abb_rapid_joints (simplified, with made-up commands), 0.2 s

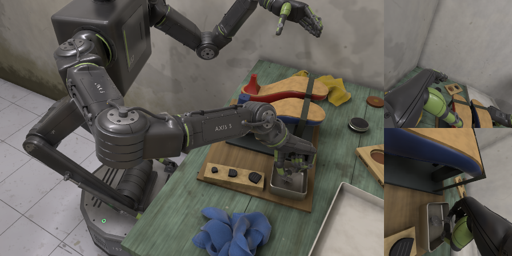R joints 97 52 -106 94 65 -44 6, 602 -267 854, 26 -32 -91, 76 66 -2, 3, tips 18 33 106, 18 58 108, 6 45 63, -10 43 56, -22 42 51. L joints 45 18 -2 105 56 -76 54, 577 120 1064, 18 -90 -40, -98 -14 -13, 96, tips 15 12 123, 21 -106 124, 4 -106 125, -13 -107 122, -28 -104 102. Torso joints 315. Base. Camera 455 -809 1474, -16 72 -68, 98 22 0
T_ROB_R: MoveAbsJ [97.0,51.7,-106.4,93.9,65.1,-43.9,6.3], v10, fine, tool0;
T_ROB_R: g_MoveTo 2.9;
T_ROB_R: Set_thumb [18.4,33.5,106.0];
T_ROB_R: Set_index [18.3,58.0,108.0];
T_ROB_R: Set_middle [6.4,44.6,63.1];
T_ROB_R: Set_ring [-9.9,43.1,55.8];
T_ROB_R: Set_little [-21.7,41.6,50.5];
T_ROB_L: MoveAbsJ [45.1,17.7,-2.2,104.7,55.6,-75.5,53.9], v10, fine, tool0;
T_ROB_L: g_MoveTo 96.0;
T_ROB_L: Set_thumb [15.1,12.0,123.1];
T_ROB_L: Set_index [21.1,-105.6,124.2];
T_ROB_L: Set_middle [3.9,-106.2,125.3];
T_ROB_L: Set_ring [-12.6,-106.9,121.5];
T_ROB_L: Set_little [-28.1,-104.4,102.2];
Set_torso [315.1];
Set_base [0.0,0.0,0.0];

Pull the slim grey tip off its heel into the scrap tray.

T_ROB_R: MoveAbsJ [94.0,51.6,-105.7,93.5,62.3,-42.6,7.5], v80, fine, tool0;
T_ROB_R: g_MoveTo 0.0;
T_ROB_R: Set_thumb [18.4,38.5,103.0];
T_ROB_R: Set_index [20.3,51.0,104.0];
T_ROB_R: Set_middle [6.4,44.1,63.8];
T_ROB_R: Set_ring [-10.2,42.5,56.0];
T_ROB_R: Set_little [-21.0,40.8,51.2];
T_ROB_L: MoveAbsJ [44.8,17.7,-2.2,104.7,55.6,-75.3,53.7], v10, fine, tool0;
Set_torso [317.6];
Set_base [-0.1,0.1,0.0];
